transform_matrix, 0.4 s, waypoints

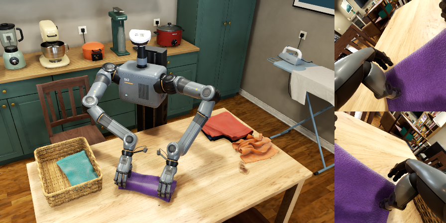R 586 155 797, 7 0 -100, 99 7 7, 64, tips 17 6 124, 27 87 125, 6 86 125, -16 86 121. L 566 369 795, 7 1 -100, -100 -7 -7, 64, tips 17 -7 123, 27 -87 124, 6 -87 124, -16 -86 121. Base. Camera 1532 722 1915, -80 -29 -53, -36 93 3
right matrix: -0.074 0.995 0.068 0.586 0.997 0.074 0.000 0.155 -0.005 0.068 -0.998 0.797; gripper: 0.064; thumb: 0.017 0.006 0.124; index: 0.027 0.087 0.125; middle: 0.006 0.086 0.125; ring: -0.016 0.086 0.121
left matrix: 0.066 -0.995 0.068 0.566 -0.998 -0.065 0.006 0.369 -0.001 -0.069 -0.998 0.795; gripper: 0.064; thumb: 0.017 -0.007 0.123; index: 0.027 -0.087 0.124; middle: 0.006 -0.087 0.124; ring: -0.016 -0.086 0.121
base: 0.000 0.000 0.000

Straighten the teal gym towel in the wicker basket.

right matrix: -0.074 0.995 0.061 0.594 0.997 0.075 -0.004 0.155 -0.009 0.060 -0.998 0.799; gripper: 0.062; thumb: 0.017 0.007 0.124; index: 0.027 0.086 0.125; ring: -0.017 0.086 0.121
left matrix: 0.066 -0.995 0.070 0.575 -0.998 -0.066 0.006 0.370 -0.001 -0.070 -0.998 0.798; gripper: 0.062; index: 0.027 -0.086 0.124; middle: 0.006 -0.086 0.124; ring: -0.016 -0.087 0.121
